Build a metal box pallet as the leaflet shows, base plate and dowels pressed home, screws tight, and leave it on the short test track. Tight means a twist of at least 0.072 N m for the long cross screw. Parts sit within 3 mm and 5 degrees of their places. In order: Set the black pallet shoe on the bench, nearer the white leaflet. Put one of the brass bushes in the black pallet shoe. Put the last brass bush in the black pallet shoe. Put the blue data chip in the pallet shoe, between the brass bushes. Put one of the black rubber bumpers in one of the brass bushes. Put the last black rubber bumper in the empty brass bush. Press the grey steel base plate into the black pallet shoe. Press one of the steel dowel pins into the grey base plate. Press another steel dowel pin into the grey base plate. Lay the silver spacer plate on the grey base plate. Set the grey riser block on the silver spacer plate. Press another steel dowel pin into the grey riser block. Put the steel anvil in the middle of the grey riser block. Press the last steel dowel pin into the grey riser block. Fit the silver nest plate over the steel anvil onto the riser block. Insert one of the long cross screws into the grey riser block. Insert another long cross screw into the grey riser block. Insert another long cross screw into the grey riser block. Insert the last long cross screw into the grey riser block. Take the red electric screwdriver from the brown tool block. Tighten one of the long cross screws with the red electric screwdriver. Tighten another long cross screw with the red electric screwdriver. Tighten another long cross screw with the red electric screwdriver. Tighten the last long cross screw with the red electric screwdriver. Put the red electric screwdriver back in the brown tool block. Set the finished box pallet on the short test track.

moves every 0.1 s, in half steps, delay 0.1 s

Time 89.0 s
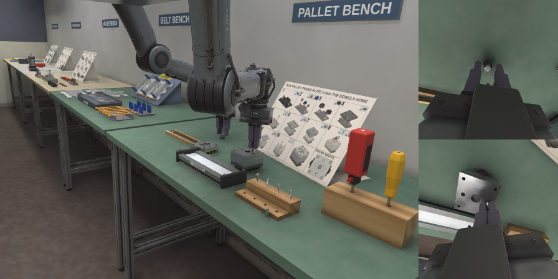C517 R541580502500600500592500460007e505523419 L520596592500600500568500427028e456515534

R500508500
hold
hold
hold
hold
R501512498
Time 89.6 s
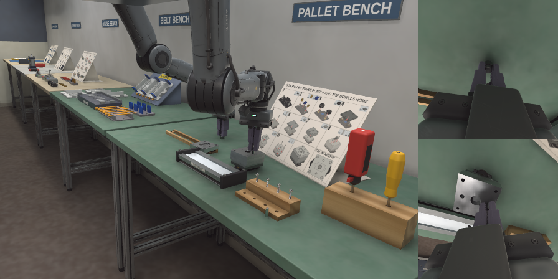C517 R541582502500600500592500460007e505523419 L520597592500600500568500427014e456515534

R501522498
R501522498
R499520497
R499518497
hold
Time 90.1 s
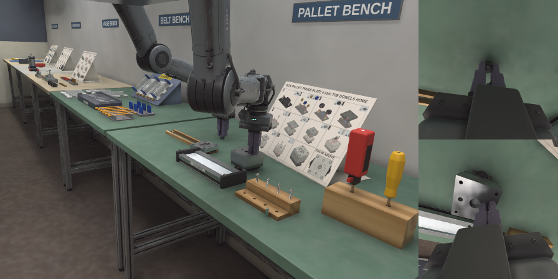C517 R541585502500600500592500460007e505523419 L520597592500600500568500427014e456514534

hold
R499506497 L504496483500508500500
R500502500500500500511 L506490466500516500500
R500500500 L509488448500524500500
L513484439500530500500
L515480431500532500500
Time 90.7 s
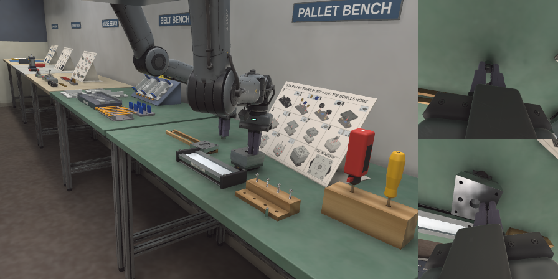C517 R541585502500600500592500460008e505523419 L521595585500600501559500420014e453517530

L515480428497534501500
L515480428497536501500
R500496500500500500504 L515480428500536500500
R499480497 L515480428500536500500
R499466487500502500500 L514482425500536500500
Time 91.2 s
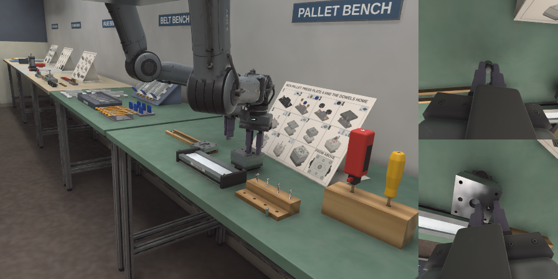C517 R541585502500600500592500460022e505523419 L525590565500600500530500404014e448521521

R500474457500510500500 L516480426500536500500
R500490425500520500500 L516480426499536502500
R499500405500524500500 L514480425497536501500
R500502401500526500500 L516480426498536499500
R499504398500526500500 L515480428500536500500
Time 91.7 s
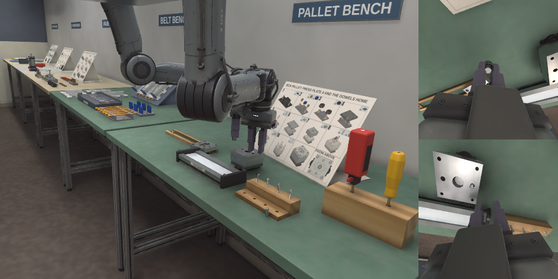C517 R541580488500600500586500449022e500525407 L530584545500600500495500400014e446522513

R501506399500526500500 L515480428500536500500
R500506401497526501500 L516480426500536500500
R500504401497524501500 L516480426500534500500
R501504399500524500500 L515480428500534500500
R499504398500526500500 L514480430499536502500
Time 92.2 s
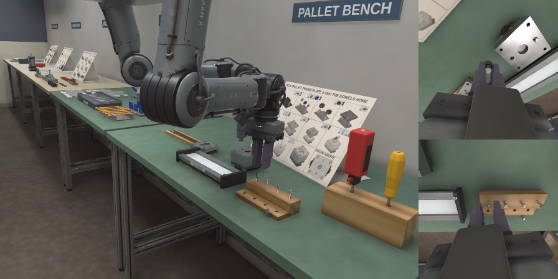C517 R541581460500600500571500429022e487522387 L534578524500600500461501408014e446523508

R500504401498526499500 L512488436499534502500
R501506406498524499500 L513498449500528500500
R499520420500520500500 L507516468500516500500
R499534441500516500500 L503528485
R500540468 L501522498
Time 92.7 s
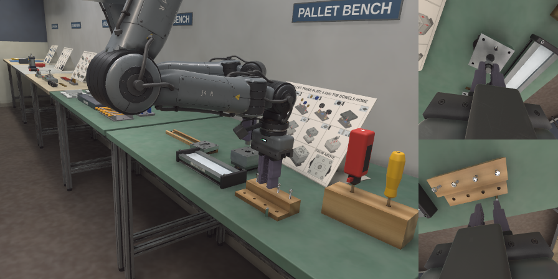C517 R541583433500600500552501415022e466515384 L537577508500600500438500422014e449522505

R502536489498502499500
R501522498 L500500500
hold
hold
hold
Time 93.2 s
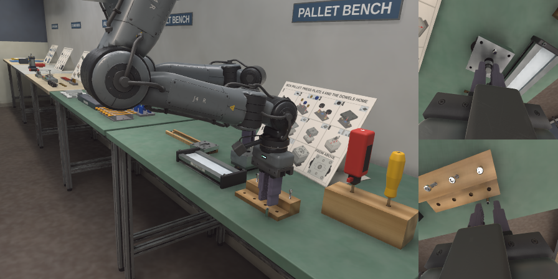C517 R541591429500600500549500413022e464515386 L537580508500600500438500422014e449522506

L501502498
R502502501 L499506497
R502512501 L498512499
R499524502 L500518500
R499528502 L500522500
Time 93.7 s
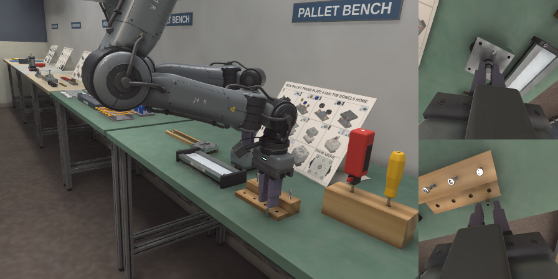C517 R541592429500600500549500413022e464515386 L537581508500600500438500422014e449522506

R500524500 L500522500
R500512500 L500514500
hold
R500500500
R500500500500500500478 L500500500500502500510
L500500500500502500505
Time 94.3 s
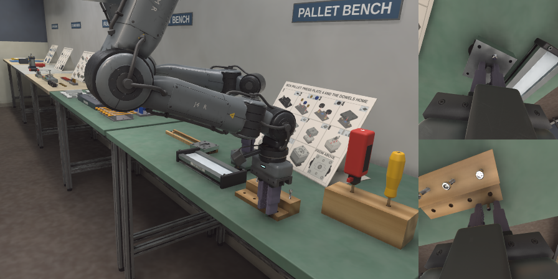C517 R541597429500600500549500413022e465516388 L537586508500600500438500422014e449522508

hold
hold
hold
hold
hold
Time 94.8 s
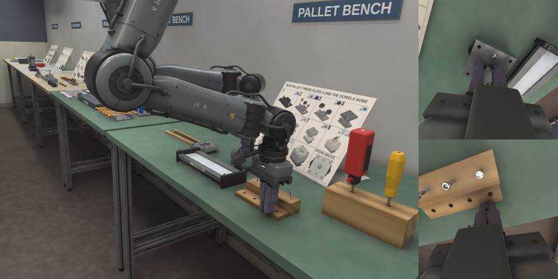C517 R541597429500600500549500413007e465516388 L537586508500600500437500422019e449522508

hold
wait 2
R500478500 L498482503
R499452502 L492464509500500500540
R498430506 L473468530500502500540
R499422516500496500500 L451482551500504500540
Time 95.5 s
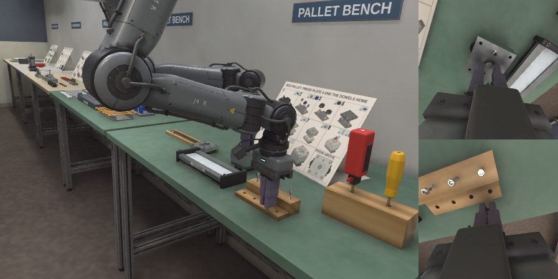C517 R541591429500600500549500413007e464515386 L536581509500600500437500422019e448522507

R497442537500484500500 L437490568500504500540
R495470557501470503500 L433494573500506500540
R494486569501464503500 L433496573500506500540
R493494575500462500500 L432496575500506500538e474502478
R493496575500462500500 L432496572
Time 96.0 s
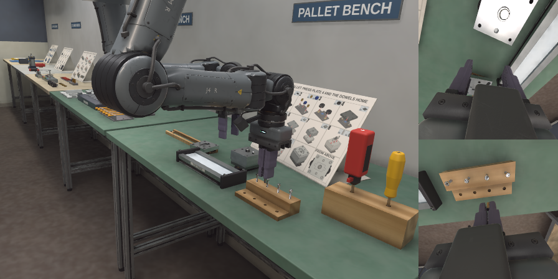C517 R540578441500600500565500424007e473517381 L520578526501600500433500426064e436524502

R494494576502464501500 L436496570502504501500
R492494579502464501500 L441504566501506503500
R492494579500462500500 L447518556499506502500
R494494576500462500500 L468538534
R493494575502464501500 L485554514
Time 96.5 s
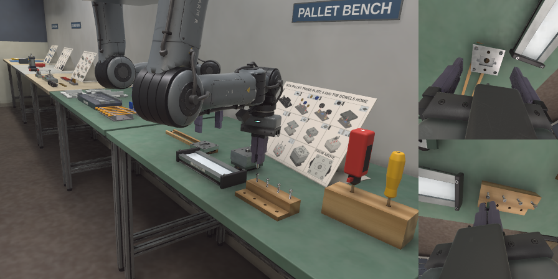C517 R538577462500600499588500452007e487522387 L503579545500600499430500429094e432524498

R492494576502464501500 L496550507
R493494578500462500500 L501538503
R494494576500462500500 L503522499501500498500
R494494576502464501500
R493494575502464501500
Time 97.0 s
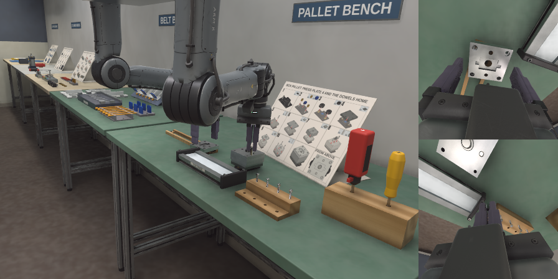C517 R536575483500600499599500487007e496525402 L501591547500600500429500429094e426525507

R492494576500464500500
R494494576500464500500
R493494575500462500500
R494498566502464501500
R495506554502470501500 L500500500
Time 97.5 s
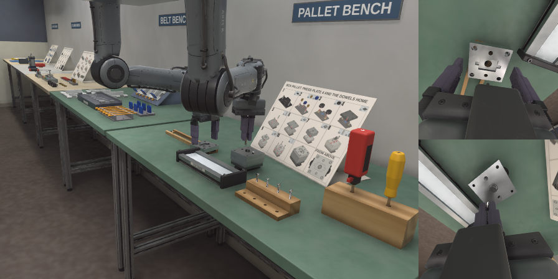C517 R534574504500600499598500522007e503523420 L501591547500600500429500429094e426525507

R496522534501484498500
R499532516501496498500
R501524503
hold
hold
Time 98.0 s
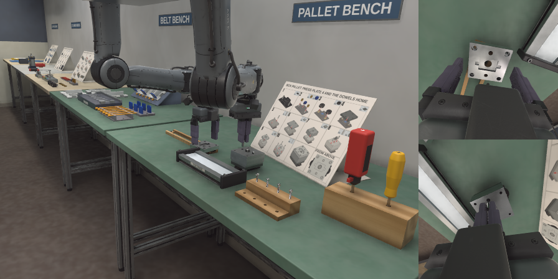C517 R533579513500600500593500536007e506521427 L501591547500600500429500429094e426525507

hold
R501502503 L500514500
R499506504 L500526500
R498510506 L499526502
R499512502 L499522502500500500460
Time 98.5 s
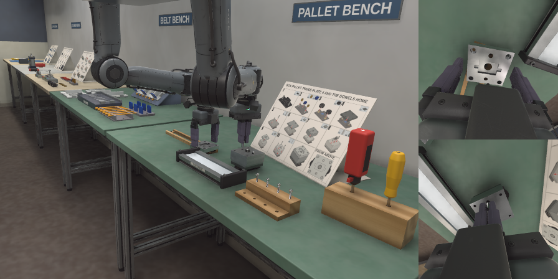C517 R533580513500600500593500536007e506521428 L501594547500600500429500429094e425525510

R501512498 L500514500500500500460
R501512498 L500504500500500500460
L500500500
hold
hold
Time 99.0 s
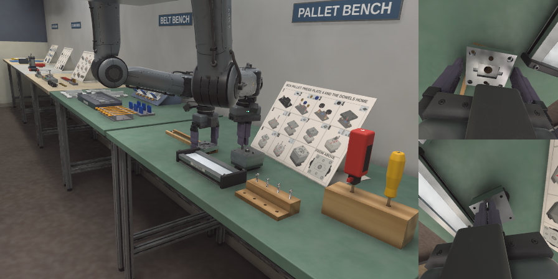C517 R533582514500600500593500536007e507521428 L501597547500600500429500429094e424524513

L500500500500500500460
L500500500500500500490
L500500500500500500490
L500500500500500500490
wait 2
R498498499
R498488499
R500488500
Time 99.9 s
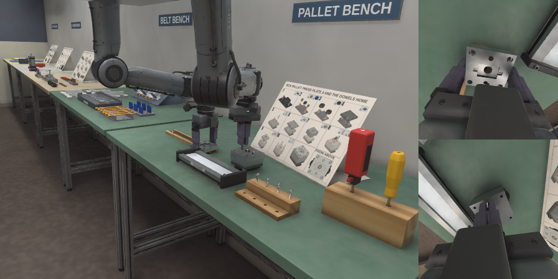C517 R533581514500600500593500536007e507521428 L501597547500600500429500429080e424524512

hold
hold
R501504498
R501508498
R501512498
R500510500
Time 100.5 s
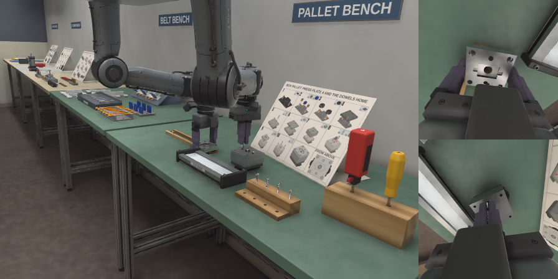C517 R533581513500600500593500536007e507521428 L501597547500600500429500429080e424524512

R500506500
hold
hold
hold
R500510500
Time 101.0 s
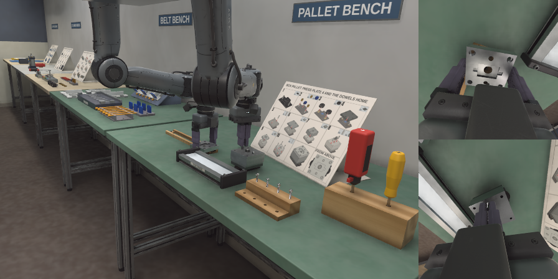C517 R533582513500600500593500536007e507521428 L501597547500600500429500429080e424524512

R500522500
R500522500
R499518497
R499516497
hold
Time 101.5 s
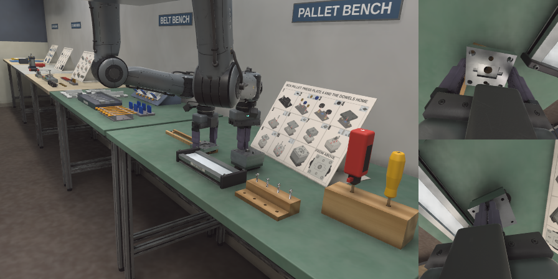C517 R533585513500600500593500536007e508521428 L501597547500600500429500429080e424524512

hold
R500504500
R500500500500500500511
hold
R499500502
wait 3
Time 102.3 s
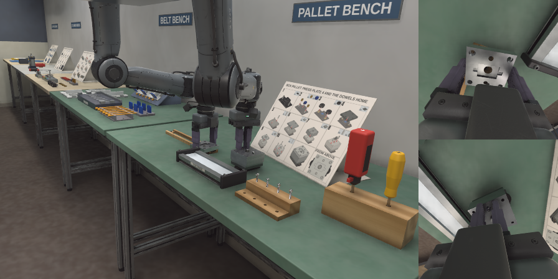C517 R533585514500600500593500535018e508521428 L501597547500600500429500429080e424524512

L500496500
L501478498
R501496498 L506460494
R502480497 L523452477500502500500
R503466488500502500504 L542452456500506500500
R512472460500512500500 L558460440500508500500
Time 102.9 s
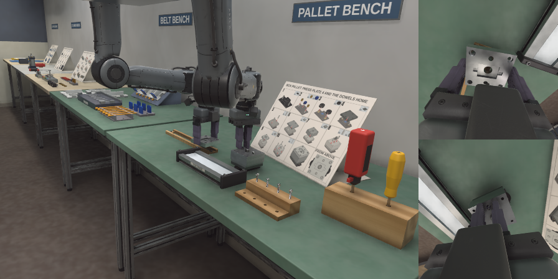C517 R533583513500600500593500536018e507521427 L503590545500600500429500430080e427525507

R522488432500524500500 L566468431500508500500
R526500411500532500500 L568472428500508500500
R528502405500532500500 L567474427500508500500
R529502404500532500500 L568474428500508500500
R528502405498534499500 L567472429500508500500
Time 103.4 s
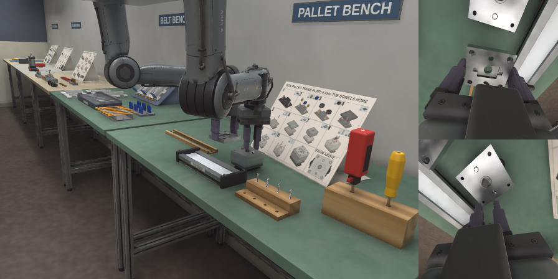C517 R539580494500600501599500514022e501524412 L520581526500600500424500435080e437524504

R529504404497534501500 L564474434500508500500
R529504404499532502500 L556480442498506499500
R528502405500532500500 L538494458498504499500
R528502405500532500500 L521510476500502500500
R528504405498532499500 L508510491500502500500
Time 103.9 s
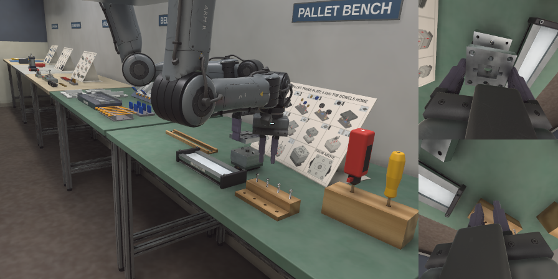C517 R547580468500600500598501482022e490524397 L536575510500600500420500440080e449522503

R528504408498532499500
R528502413500530500500 L500500500
R523502419500528500500
R517502439498522499500
R514502458498514499500
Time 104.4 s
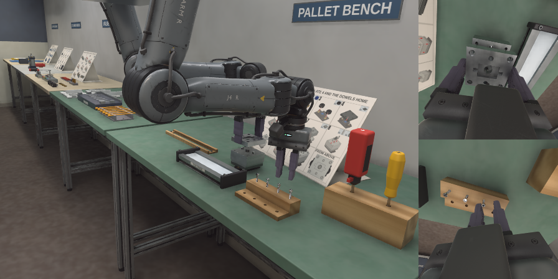C517 R554581442499600501589501454022e478521394 L537577508500600500419500441080e450522504

R507500478
hold
hold
R502500501 L500498500
hold
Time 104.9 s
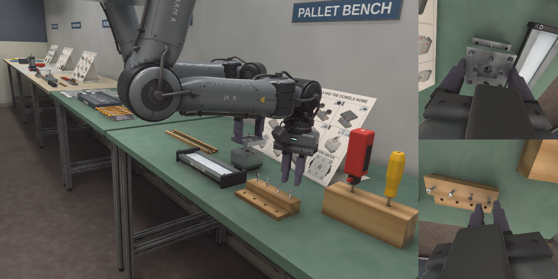C517 R556581437500600500586500449022e476521394 L537577508500600500419500441080e450522504

hold
R500500500 L501502498
L502506494
L502516497
R500502500 L501524498
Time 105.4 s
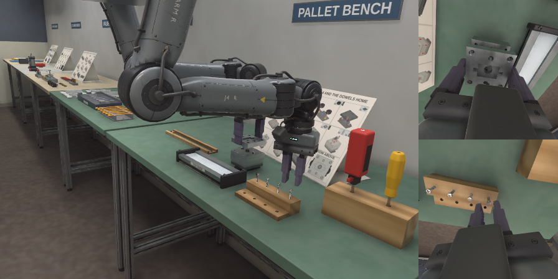C517 R556581437500600500586500449022e477521394 L537578508500600500419500441080e450522505

R502512501 L499524502
R502524501 L499518502
R502526501 L502516501
R501524498 L502516501
R501514498 L500508500
